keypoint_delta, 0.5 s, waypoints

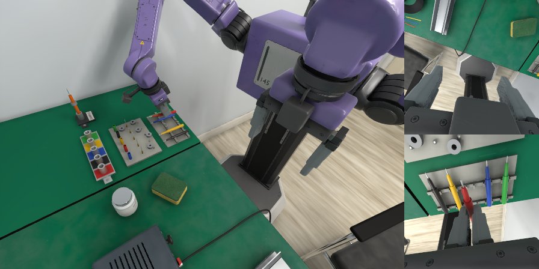R -100 510 566, 27 95 18, -57 0 82, 10. L 155 260 215, 0 100 0, -70 0 71, 94. Base. Camera 600, 6 74 67, 100 -7 0

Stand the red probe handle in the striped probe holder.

R486463441375502421380501414 L500500500500500500500500500 B500500500
